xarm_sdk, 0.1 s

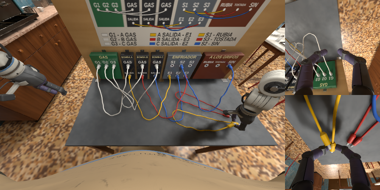R 275 -518 44, -6 -31 -95, 98 -20 1, 10, tips 0 -14 145, 0 13 146. L 340 362 241, 21 -4 -98, 17 99 0, 27, tips 0 22 146, 0 -22 146. Base. Head 0 54. Camera 92 -1 566, 58 0 -81, 0 -100 0
right.set_servo_cartesian([274.6, -518.0, 43.6, 179.6, 18.1, 78.3])
right.set_gripper_position(69)
right.move_thumb(0.0, -13.6, 144.9)
right.move_index(0.0, 13.2, 145.6)
left.set_servo_cartesian([339.5, 361.7, 241.3, -179.8, 12.2, 170.2])
left.set_gripper_position(180)
left.move_thumb(0.0, 21.8, 145.9)
left.move_index(0.0, -21.5, 146.3)
base.move(0.0, 0.0, 0.0)
head.move(-0.1, 54.1)

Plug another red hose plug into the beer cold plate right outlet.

right.set_servo_cartesian([259.0, -513.1, 33.3, 179.8, 17.6, 74.8])
right.set_gripper_position(0)
right.move_thumb(0.0, -0.6, 139.4)
right.move_index(0.0, -7.3, 136.1)
left.set_servo_cartesian([339.7, 361.7, 241.1, -179.8, 12.2, 170.2])
left.set_gripper_position(182)
left.move_thumb(0.0, 22.0, 146.0)
left.move_index(0.0, -21.8, 146.5)
base.move(0.0, -0.1, 0.0)
head.move(-0.1, 54.0)
